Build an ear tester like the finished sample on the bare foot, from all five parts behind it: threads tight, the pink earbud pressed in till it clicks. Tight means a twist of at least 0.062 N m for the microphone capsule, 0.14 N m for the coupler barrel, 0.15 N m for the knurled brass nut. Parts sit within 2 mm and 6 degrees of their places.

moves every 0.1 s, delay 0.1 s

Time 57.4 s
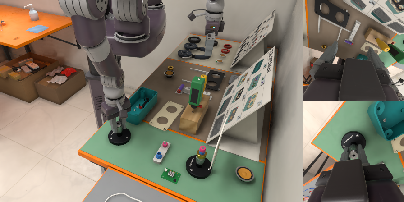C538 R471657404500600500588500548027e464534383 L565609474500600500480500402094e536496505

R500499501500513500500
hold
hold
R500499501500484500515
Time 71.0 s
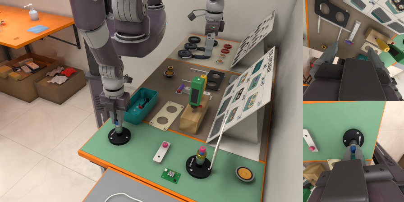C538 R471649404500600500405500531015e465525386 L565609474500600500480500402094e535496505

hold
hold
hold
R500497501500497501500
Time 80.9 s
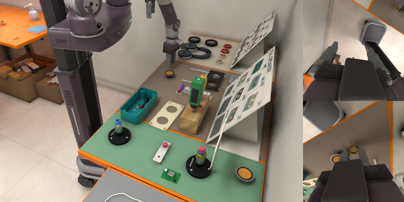C538 R530657535501600500566499575031e500546509 L502609597500600500480500402094e482488573

R478476451499506501500
R474486442499507501500
R473492439499508501500
R473495439499508501500
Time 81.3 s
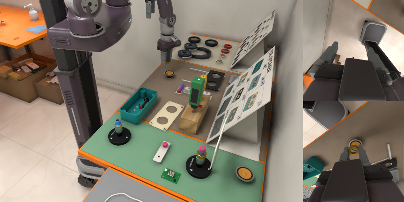C538 R520647512501600501574499567031e499525498 L502609596500600500480500402094e482488573

R472495439499508500500
R472495439499508500500
R472495439499509501500e495491460 Le500500501
R473494440499509501500
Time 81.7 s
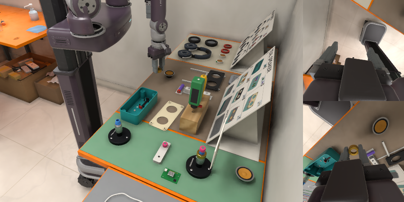C538 R509646490501600500581499559031e500520488 L502609596500600500480500402094e482488573

R473494440500509501500
R473494439499509501500
R473495439499509500500
R473495439499509500500
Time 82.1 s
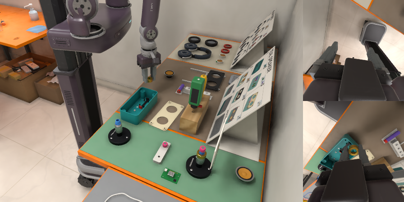C538 R498643465500600501588499548031e498517467 L502609596500600500480500402094e482488573

R472495440498509500500
R473495439498509500500
R472495440498509501500
R472495440498508501500
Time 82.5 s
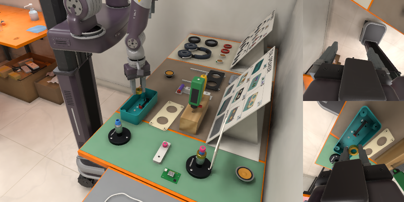C538 R486641439501600502593498535031e492515440 L502609596500600500480500402094e482488573

R473495441498508501500
R474495443498508501500
R476496446498507501500
R481499457499506501500
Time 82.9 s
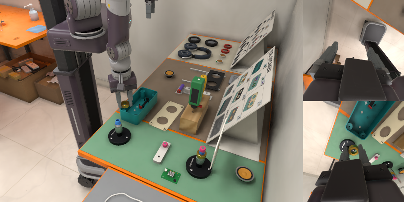C538 R475639415501600501597499524031e476513417 L502609596500600500480500402094e482488573

R486502470499505501500
R493505483499504501500
R497507493499503500500
R500505498 L500500501
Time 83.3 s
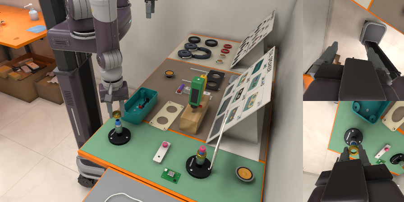C538 R470641404500600501598500517031e467514409 L502609596500600500480500402094e482488573

Re494504512
Re493502513
Re494502510
R499500500
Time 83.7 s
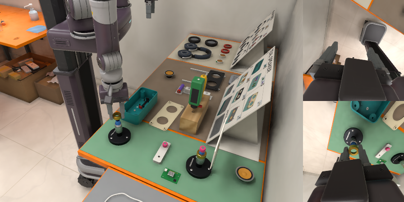C538 R470642404500600500599500517031e467515409 L502609596500600500480500402094e482488573

Re495501508
Re496501508
Re496501507
Re497501505
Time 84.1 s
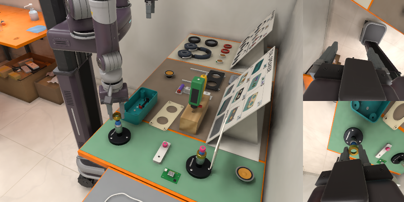C538 R470642404500600500599500517031e466516410 L502609596500600500480500402094e482488573

Re498501505
Re498501505
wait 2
R500500500
R501502500
R501504500
R500504500e499506503 Le500500501
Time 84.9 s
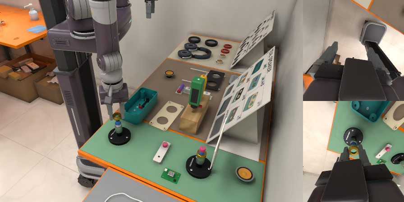C538 R470643403500600500599500517031e467516409 L502609596500600500480500402094e482488573

R499504500e499506503
R499504501e499505502 Le500500501
R500504500500500500500e500505501
R500505500e500506502 Le500501501
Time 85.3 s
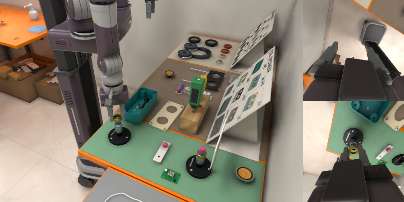C538 R470645404500600500599500517031e467519410 L502609596500600500480500402094e482488573

R500505500e500506502 Le500500501
R500504500e500505501 Le501500502
R500504500500500500500e500505501 Le501500502
R500504501e501505500
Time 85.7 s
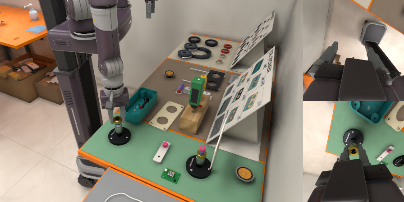C538 R470647403500600500599500517031e467521410 L502609596500600500480500402094e482488573

R500504500e500505501 Le500500501
R499504500e499505501 Le500500501
R499504500e499505500 Le500500501
R500505500e500505500 Le500500501
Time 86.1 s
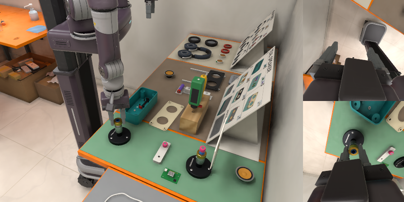C538 R470649404500600500599500517031e466523410 L502609596500600500480500402094e482488574

R500505500e501506499
Re500503500
hold
hold
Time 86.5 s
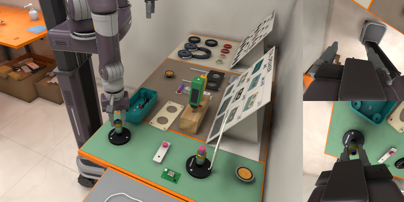C538 R470651404500600500599500517031e467524411 L502609596500600500480500402094e483488574

hold
hold
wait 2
R500500500500525500500
R500500500500550500500e502500496
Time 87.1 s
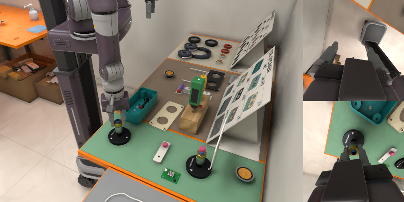C538 R470651404500600500599500512030e466525411 L502609596500600500480500402094e482488574

R500500500500559500500e505499490 Le502499501
R500500499500558500500e506499488 Le501500500
R500500499500559500500e504500491 Le500500498
R500500499500560500500e503500494 Le499500498
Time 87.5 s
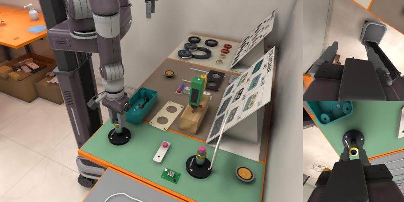C538 R470651404500600500565500424030e469524407 L502609596500600500480500402094e483488574

R500500499500560499500
R499500500500560499500e501500496 Le500500499
R499500500500560500500
R499500500500560500500
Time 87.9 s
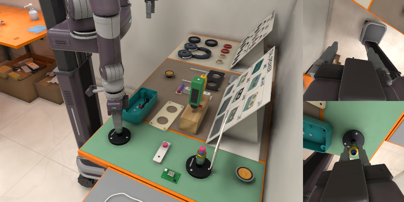C538 R470651403500600500492500400030e469524406 L502609596500600500480500402094e483488574

R499500500500559500500
R499500500501560500500
R499500500500560500500
R499500500500560500500
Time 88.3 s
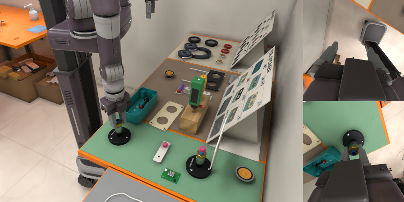C538 R470651403500600500417500444030e469524406 L502609596500600500480500402094e483488574

R499500500500559499500
R499500501500560499500
R499500501500559499500
R499500501500560500500
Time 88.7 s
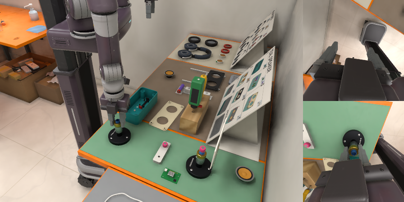C538 R470651403500600500409500540030e466525411 L502609596500600500480500402094e483488574

R499500501500559500500
R500500501500560499500e497502504
R500500501500560499500e497502503
R500500501500559499500e498502502
